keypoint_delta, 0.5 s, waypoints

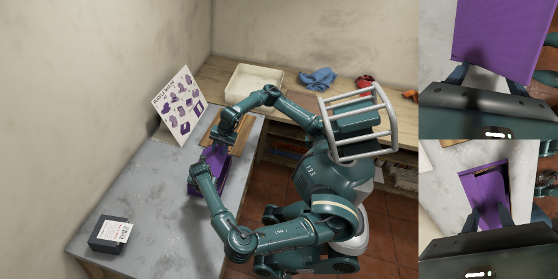R 65 848 831, -16 99 5, 94 17 -29, 40. L 4 939 686, 10 94 31, 96 0 -29, 80. Base. Camera 1803, 2 69 73, 100 -3 0

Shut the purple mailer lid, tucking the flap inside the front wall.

R548564485443462519425492524 L499510501507500495498503498 B500500500
